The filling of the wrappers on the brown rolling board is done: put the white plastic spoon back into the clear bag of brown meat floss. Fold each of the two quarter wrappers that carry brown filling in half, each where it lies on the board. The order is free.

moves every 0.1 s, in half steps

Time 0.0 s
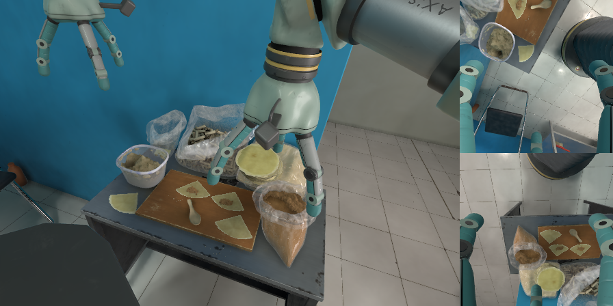C535 R519557321500600500435500576142t500418647i571541647m429541647e554514262 L433541374500600500565500424142t500582647i571459647m429459647e367482349

R501498497 L498496496t500499500i499500500m501500500
L501498497t500491500i492505500m508505500
L503502496t500488500i490506500m510506500
Lt500489500i490506500m510506500
Lt500492500i491505500m509505500
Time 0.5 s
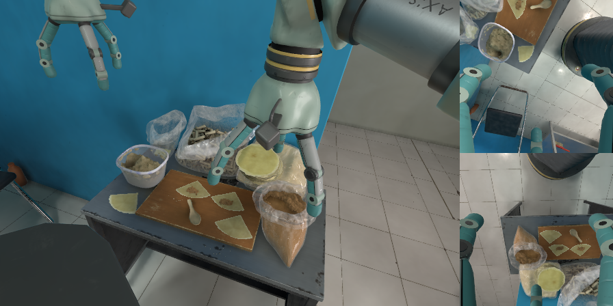C535 R519557321500600500435500576142t500418647i571541647m429541647e554514262 L433542374500600500565500424128t500572647i562464647m438464647e367482350

R498496496 Lt500494500i490506500m510505500
Lt500495500i490506500m510506500
Lt500495500i490505500m510506500
Lt500493500i490506500m510506500
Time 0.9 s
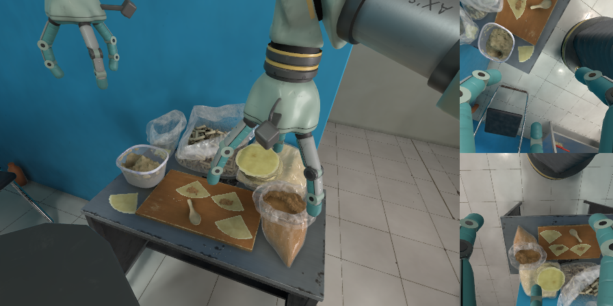C535 R519557321500600500435500576142t500418647i571541647m429541647e553513262 L434542374500600500565500424105t500564647i551471647m449470647e367482350

Lt500492500i490506500m510506500
Lt500492500i490506500m510506500
L499494494t500492500i490506500m510506500
Lt500491500i490506500m510506500
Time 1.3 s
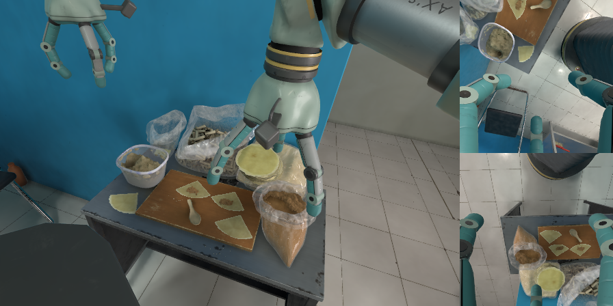C535 R519557321500600500435500576142t500418647i571541647m429541647e553513262 L434542374500600500565500424082t500555647i540477647m460477647e367482350

Lt500491500i495503500m505503500
Lt500489500i495503500m505503500
Lt500488500
Lt500496499i493504498m506504498
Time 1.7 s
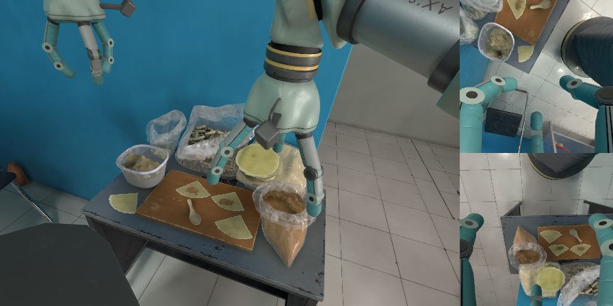C535 R519557321500600500435500576142t500418647i571541647m429541647e553513262 L433541374500600500565500424062t500543647i532482647m468482647e367482349

Lt500486496i481511493m519511493
Lt500496499i496502499m504502499
L501498497t500487498i490506497m510506497
L502504499498500496500t500503502i510494503m490494503
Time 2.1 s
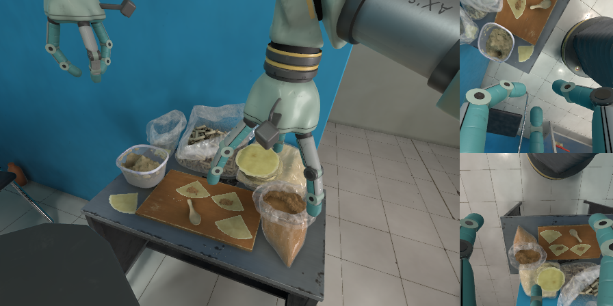C535 R519557321500600500435500576142t500418647i571541647m429541647e553513262 L433542374500600500565500424038t500532645i521488644m479488644e367482350

L504512500496498493500e498514508
L507522501493498488500i510494503e491522509
L512530501489496483500e490528512
L516538500486494478500e485538515
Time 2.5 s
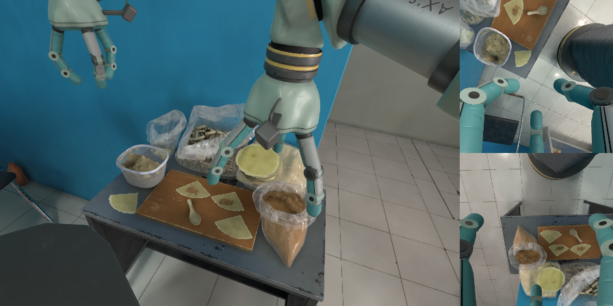C535 R519557321500600500435500576142t500418647i571541647m429541647e553513262 L435545374505600497565494424052t500534647i529483646m471483646e365486351

L521546500484492474500e484548517
L525552500482492471500e483556518
L534558500478490467500e482566521
L540562499476486463500e484572522
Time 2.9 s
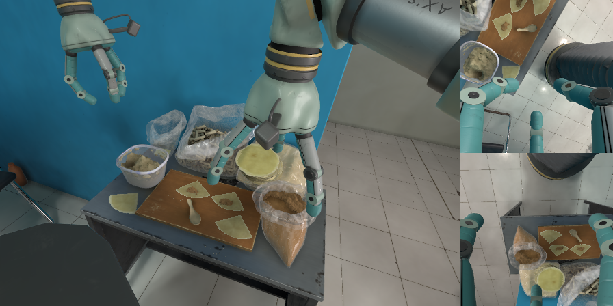C535 R519557321500600500435500576142t500418647i571541647m429541647e553514262 L440555375525596485566472430053t500535647i530483647m470483646e362496354

L551566498474482460500e485582524
L559570496471480459500e488592524
L567572494469476455500e492598523
L573574493467472454500
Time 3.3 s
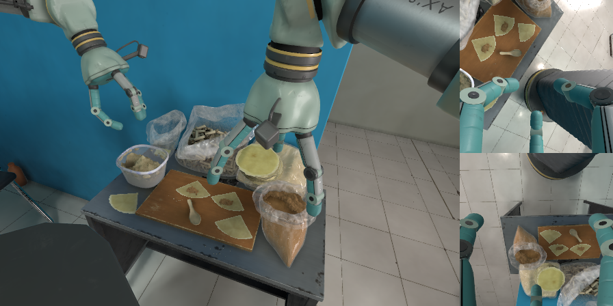C535 R519557321500600500435500576142t500418647i571541647m429541647e554513262 L452568374551582473562443446053t500535647i530483647m470483646e359511358

L570578492469474460500
L551584489487494471500
L530590484507516483500
L519592476520532491500e526588518
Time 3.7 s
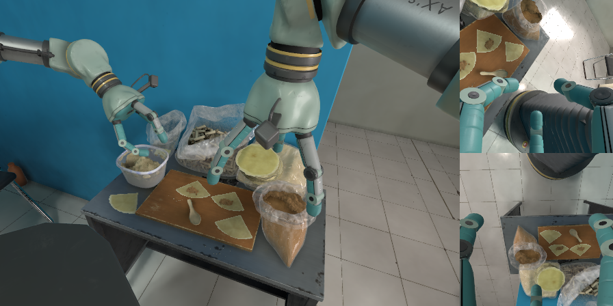C535 R519557321500600500435500576142t500418647i571541647m429541647e554513262 L463583373568566468552426457053t500535647i530483647m470483646e361529361

L521592468524540494500e534584518
L531590461528548494500e549574524
L542592455531552495500e560570527
L543584454531554495500e567558528
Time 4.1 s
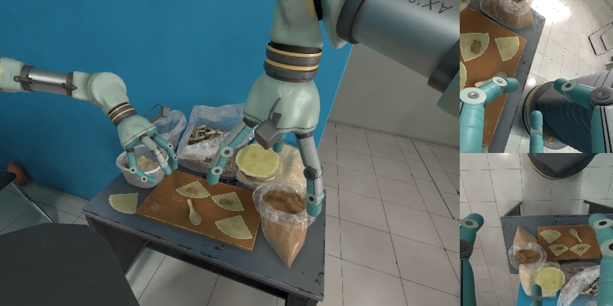C535 R519557321500600500435500576142t500418647i571541647m429541647e554513262 L468601366560569461533433433053t500535647i530483647m470483646e368543365

L544578451531556495500e574550528
L545572453534560495500e581540529
L544566456535562497500e586530529
L543558461537564496500e590518529
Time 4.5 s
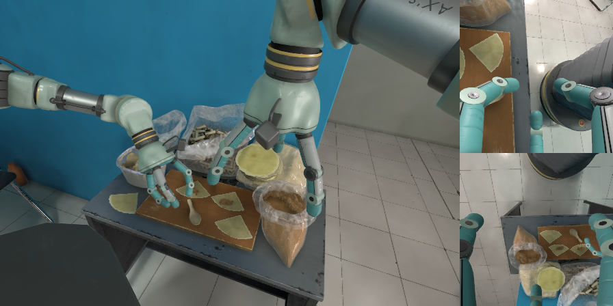C535 R519557321500600500435500576142t500418647i571541647m429541647e554513262 L476615358547576455502449414053t500535647i530483647m470483646e382550370

L537552467537566496500e592504528
L532546476538566498500e588494525
L528538485538564500500e589488523
L525532496539562502500e587482519
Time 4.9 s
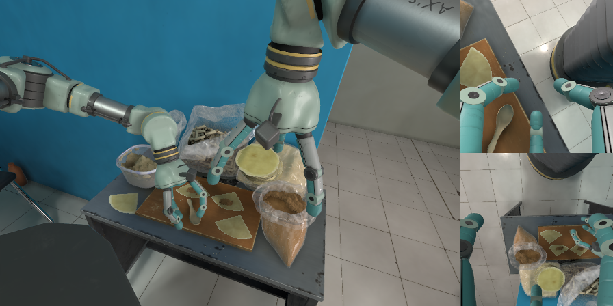C535 R519557321500600500435500576142t500418647i571541647m429541647e553513262 L482625354530586458464470412053t500535647i530483647m470483646e398550374

L519526506538560503500e581476516
L515518515539558504500e577468513
L514512522537554505500e575468510
L511506528535550506500e567464507
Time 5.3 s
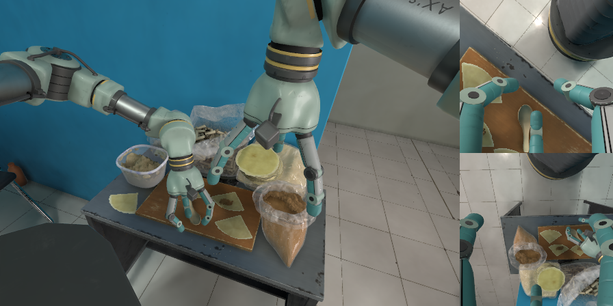C535 R519557321500600500435500576142t500418647i571541647m429541647e553513262 L484629356516594470436487424053t500535647i530483647m470483646e412545377

L508502532531546506500e559464505
L505498534529542507500e554462503
L505494534526538506500e548464501
L504490532524532507500e538468500
